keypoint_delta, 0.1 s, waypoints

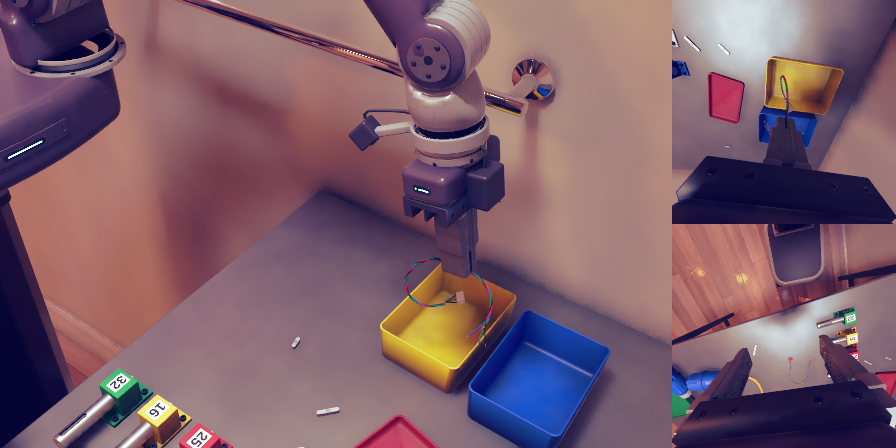R -349 463 374, 0 100 0, 68 0 73, 94. L 124 492 539, 15 98 -12, 65 -1 76, 2. Base. Camera 648, 0 64 77, 100 0 0

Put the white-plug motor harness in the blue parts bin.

R501501499 L539501458518494481525494486 B500500500
